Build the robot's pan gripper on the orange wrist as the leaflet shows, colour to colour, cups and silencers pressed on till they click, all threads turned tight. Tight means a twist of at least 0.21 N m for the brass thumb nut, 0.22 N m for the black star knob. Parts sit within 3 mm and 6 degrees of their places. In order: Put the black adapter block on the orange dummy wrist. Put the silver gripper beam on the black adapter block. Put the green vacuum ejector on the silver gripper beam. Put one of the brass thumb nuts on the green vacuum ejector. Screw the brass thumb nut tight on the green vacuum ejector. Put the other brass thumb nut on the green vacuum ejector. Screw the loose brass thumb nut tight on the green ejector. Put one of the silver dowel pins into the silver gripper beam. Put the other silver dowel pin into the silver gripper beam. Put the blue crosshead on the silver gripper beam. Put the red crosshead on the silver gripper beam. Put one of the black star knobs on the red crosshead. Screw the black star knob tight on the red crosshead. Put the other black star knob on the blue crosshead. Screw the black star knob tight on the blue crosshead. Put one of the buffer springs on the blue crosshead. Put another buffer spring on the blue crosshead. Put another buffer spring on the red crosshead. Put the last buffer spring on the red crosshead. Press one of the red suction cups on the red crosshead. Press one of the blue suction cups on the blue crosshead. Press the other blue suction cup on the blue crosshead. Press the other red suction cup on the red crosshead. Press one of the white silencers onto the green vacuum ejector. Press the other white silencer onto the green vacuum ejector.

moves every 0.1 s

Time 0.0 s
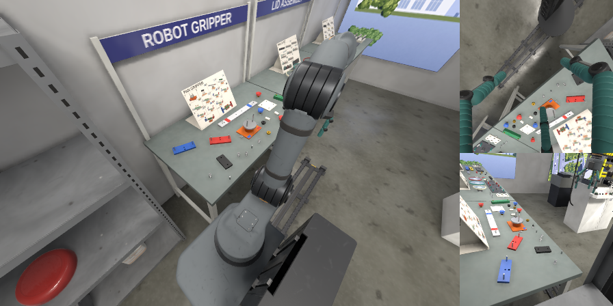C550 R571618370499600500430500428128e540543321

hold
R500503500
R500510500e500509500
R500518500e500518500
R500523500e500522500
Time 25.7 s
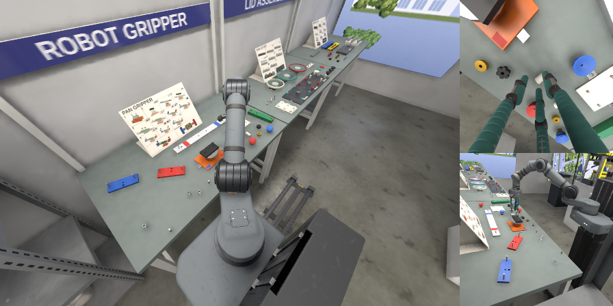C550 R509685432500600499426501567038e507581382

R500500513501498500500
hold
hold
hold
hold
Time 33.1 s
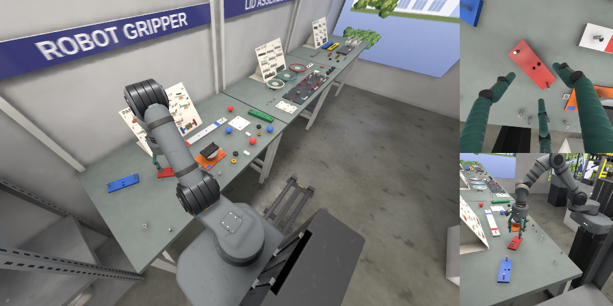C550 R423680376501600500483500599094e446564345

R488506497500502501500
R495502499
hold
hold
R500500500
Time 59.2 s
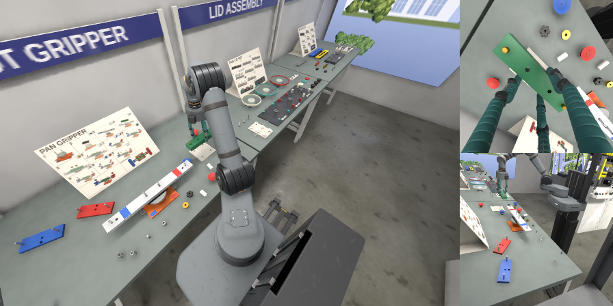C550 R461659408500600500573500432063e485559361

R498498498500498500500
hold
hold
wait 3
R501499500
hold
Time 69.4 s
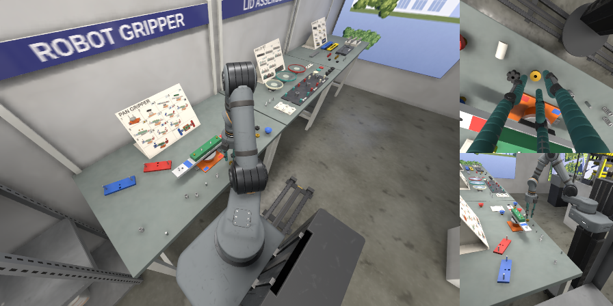C550 R503687390500600500547500412042e507560365

R500520502
R500517502
R500515501
R500513500
R500507500
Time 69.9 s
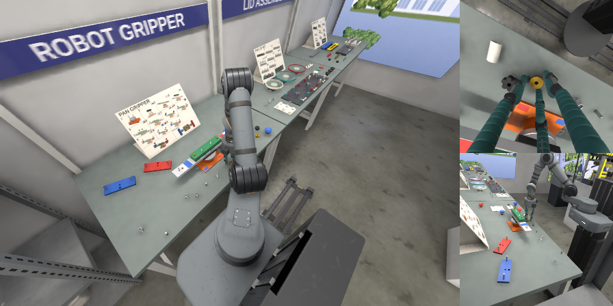C550 R503696391500600499547500412042e506566371

R500502500
hold
R500500499500500500476
hold
hold
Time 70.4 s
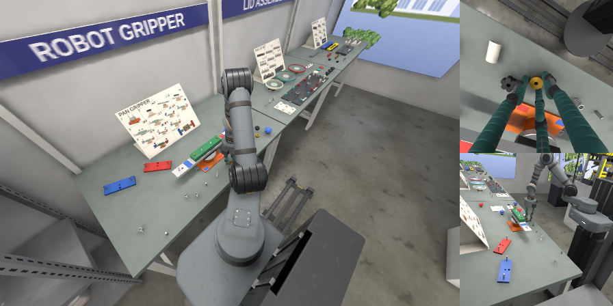C550 R503696390500600500547500412032e506567372

hold
hold
hold
hold
hold
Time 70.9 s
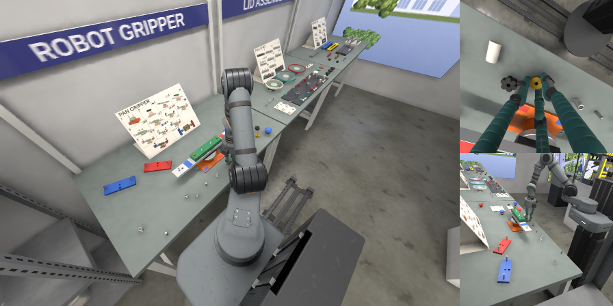C550 R503696390500600500547500412027e506567372

hold
hold
R500486501
R498472502500499500500
R490465504500494500500
R481463507500489500500
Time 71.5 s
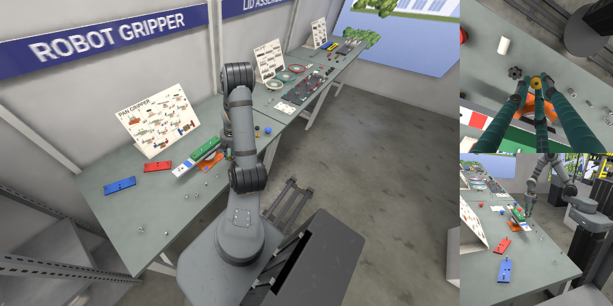C550 R500684392500600500552501415027e506560365

R474464511500485500500
R471465513500483500500
R470465513500482500500
R470467512500483500500
R470470513500482500500
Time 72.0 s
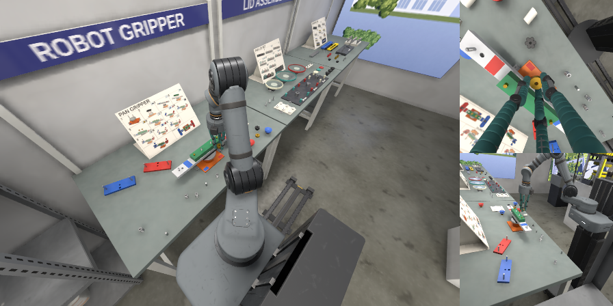C550 R484665399500600500576501435027e500554356

R471475513500482499500
R472483512500484500500
R475492510500486500500
R482499508500490500500
R489501505500494500500
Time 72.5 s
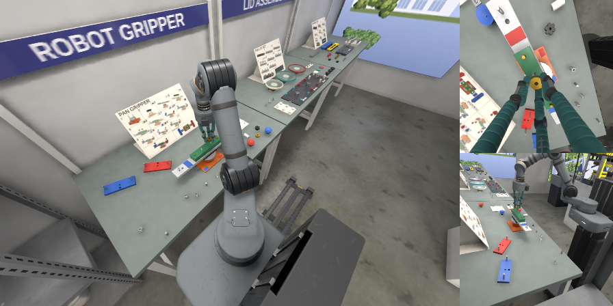C550 R472660404500600500590499456027e493555357

R495501502500497501500
R498500500
hold
hold
hold
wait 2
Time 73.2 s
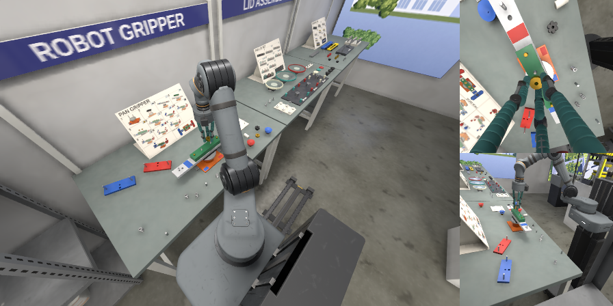C550 R471660404500600500591500457027e492556358

R504504504
R508508507
R507510505
R502508502
R500506500
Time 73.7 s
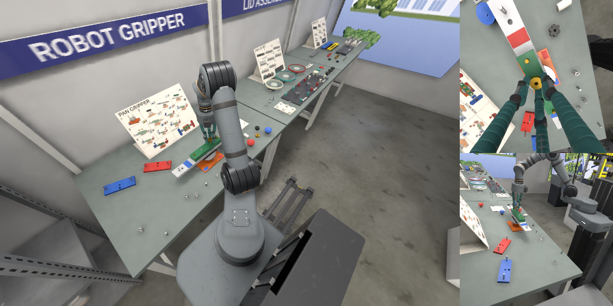C550 R473664406499600500590500457027e492558360

R500505500
R500505500
R500505500
hold
hold
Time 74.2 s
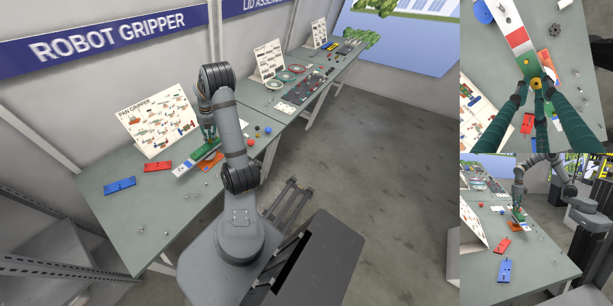C550 R473666406500600500591500457027e492559362

R500500500500523500500
R500500500500547500500
R500500500500556500500
R500500500500555500500
R500500500500556500500
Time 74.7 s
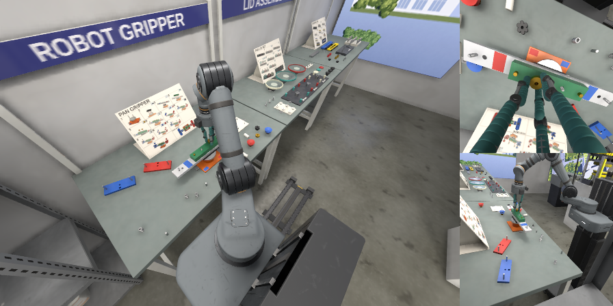C550 R473666406500600500526500403027e490558361

R500500500500555500500
R500500500500556500500
R500500499500556500500
R500500499500556500500
R500500499500555500500
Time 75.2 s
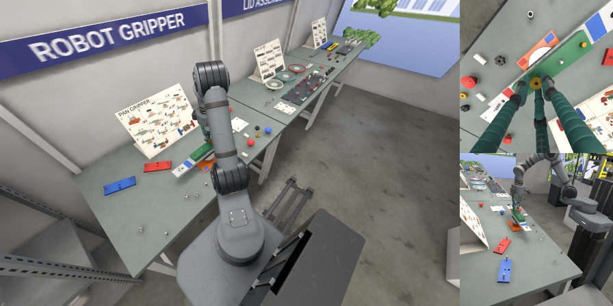C550 R473666406500600500428500431027e488558361

R500500499500555500500
R500500499500555500500
R500500499500555500500
R500500499500555500500
R500500499500556500500
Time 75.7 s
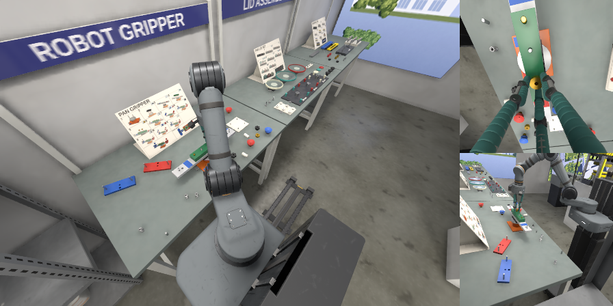C550 R473666406500600500404500528027e485558360

R500500499500556500500
R500500500500555500500
R500500500500556500500
R500500500501556500500
R500500500500555500500
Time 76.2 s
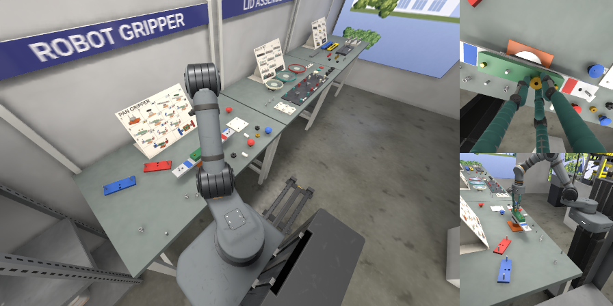C550 R473666406500600500477500597027e482558359

R500500500500556500500
R500500500501556500500
R500500500500555500500
R500500500500555500500
R500500500501555500500
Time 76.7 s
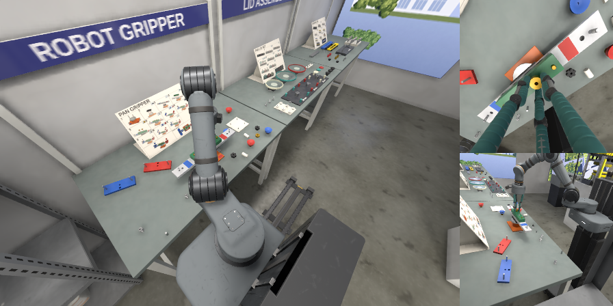C550 R473666406500600500574500568027e480559358

R500500500500551500500
R501500500500532500500
hold
hold
hold
R501500500500501500511
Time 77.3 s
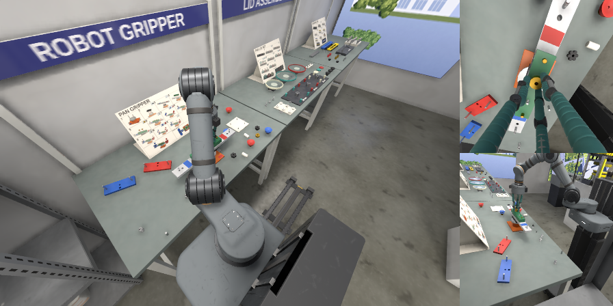C550 R473666406500600500594500535027e479560357

hold
hold
hold
hold
hold
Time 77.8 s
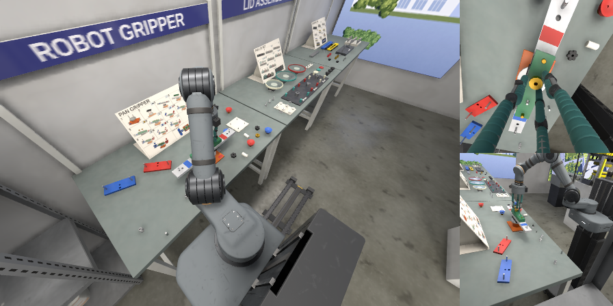C550 R474666406500600500594500534038e479560357

R499500500500487500500e503497502
R500500500500464499500
R501501501500449500500
R500500500500444500500
R499500500500444500500
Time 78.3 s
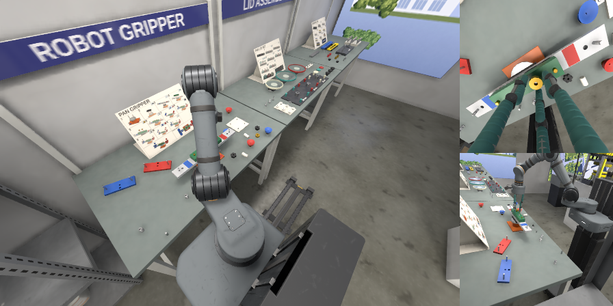C550 R473666406500600500543500590038e480559358

R499500500500445500500
R500500500499445500500
R500500500499444500500
R500500500500444500500
R500500500500445500500
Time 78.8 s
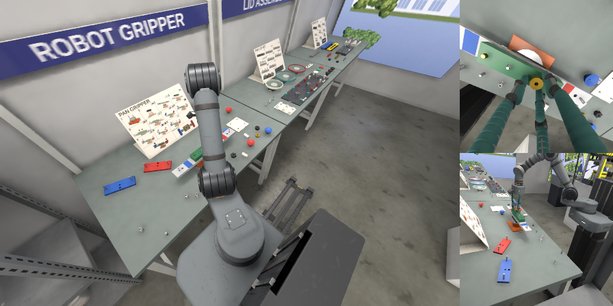C550 R473666406501600500451500587038e482558359

R500500500499444500500
R500500500499445500500
R500500500499444501500
R500500500499444501500
R500500500500444500500
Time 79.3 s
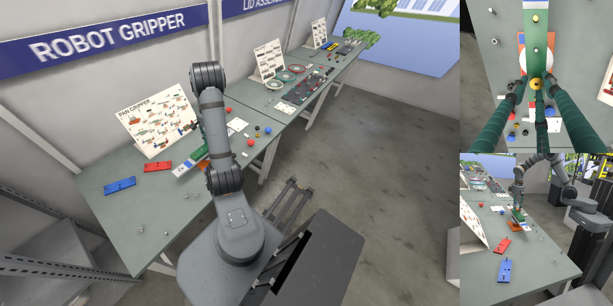C550 R473666406500600500401500490038e485558360

R500500500500444500500
R500500500500444500500
R500500500499445500500
R500500500499445500500
R500500500500444500500
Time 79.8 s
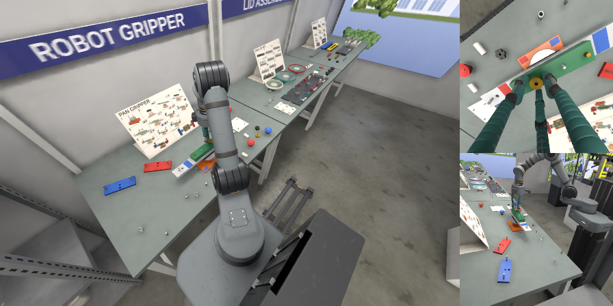C550 R473666406500600500460500408038e488558361

R500500500500444500500
R500500500500444500500
R500500500500457500478
R500500500500479500500
hold
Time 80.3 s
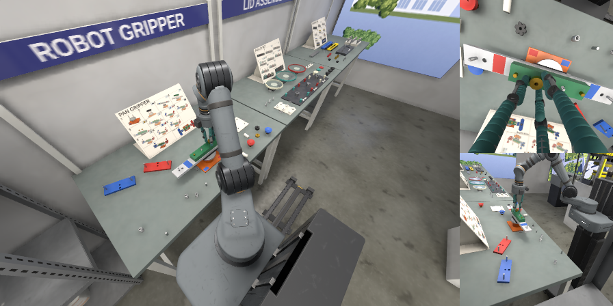C550 R473666406500600500531500405031e490558361

hold
hold
hold
hold
hold
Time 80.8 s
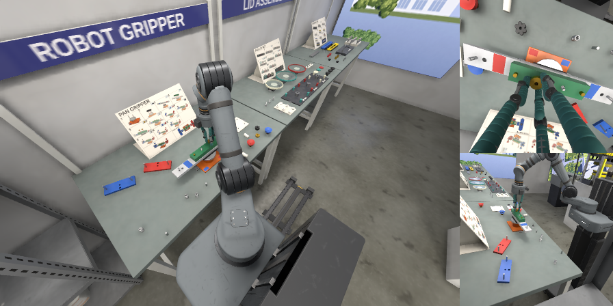C550 R473666406500600500531500405027e490558361

R500500500500514500500
R500500500500537500500
R500500500500553500500
R500500500500558500500
R500500499500559500500
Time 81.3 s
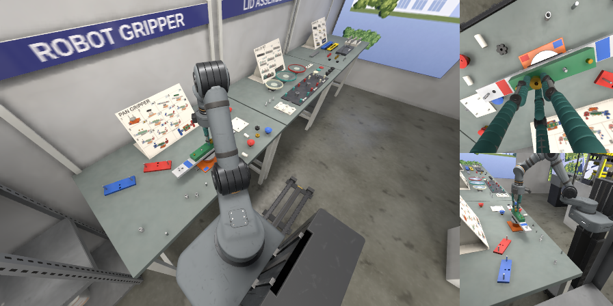C550 R473666406500600500452500413027e488558361

R500500499500560501500
R500500499500559501500
R500500499500558500500
R500500499500559500500
R500500499501559500500
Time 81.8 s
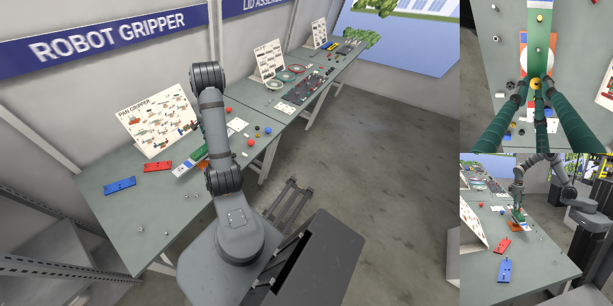C550 R473666406500600500400500506027e485558360

R500500499501559500500
R500500500501559500500
R500500500501559500500
R500500500501559500500e498500498
R500500500501559500500
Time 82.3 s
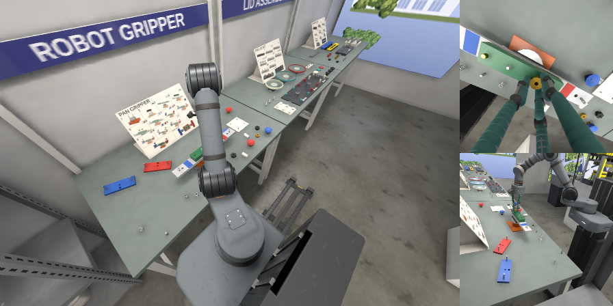C550 R473666406500600499462501593027e483558360

R500500500501559500500
R500500500501559500500
R500500500501559500500
R500500500501559499500
R500500500500559499500
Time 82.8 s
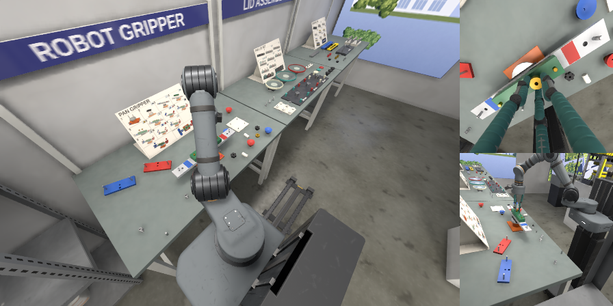C550 R473666406500600500567500575027e480559358

R500500500500560500500
R501500500501559500500
R501500500500545499500
R501500500500522500500
R501500500500506500500
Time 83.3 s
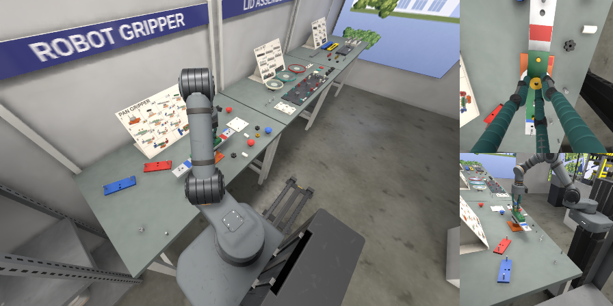C550 R473666406500600500600500509027e479560357

hold
hold
R501500500500499500511
hold
hold
hold
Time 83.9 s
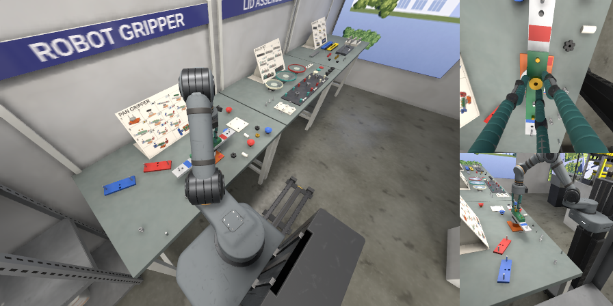C550 R474666406500600500600500508036e478560357

hold
hold
R500500500500487499500
R500500500500463499500
R500500500500447500500
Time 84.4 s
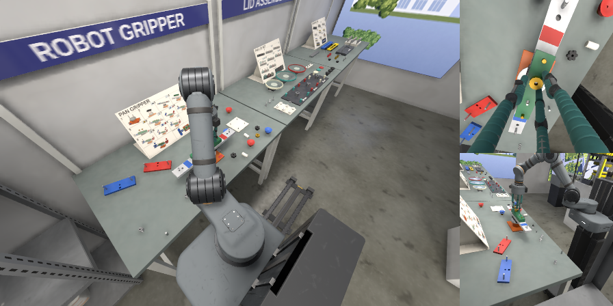C550 R473666406501600500590499543038e479560357

R500500500500442500500
R500500500500440500500
R500500500499441500500
R500500500499441500500
R500500500499441500500
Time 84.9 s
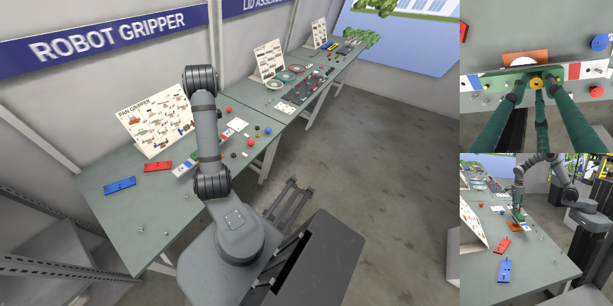C550 R473666406501600500500500600038e481559359

R500500500500441500500
R500500500500441501500
R500500500499441501500
R500500501499441500500
R500500501500441500500
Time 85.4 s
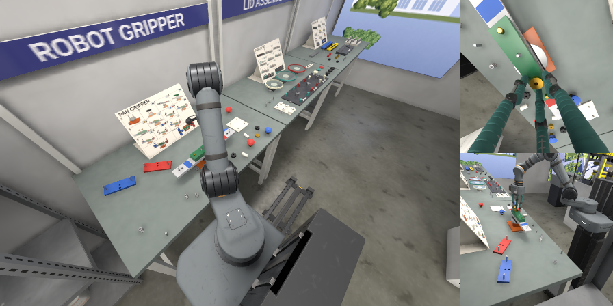C550 R473666406500600500410500543038e483558360

R500500500500441500500e509499502
R500500499500442500500
R500500500499441500500
R500500500499441500500
R500500500499441500500
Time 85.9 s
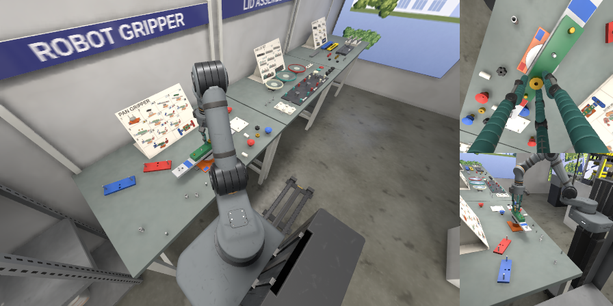C550 R473666406501600500422501437038e487558361

R500500500499441500500
R500500500500442500500
R500500500500441500500
R500500500499440500500
R500500500499455500478
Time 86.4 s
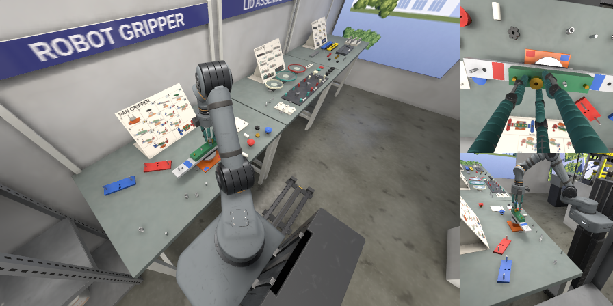C550 R473666406500600500520500402038e490558361

R500500500500479500500
hold
hold
hold
hold
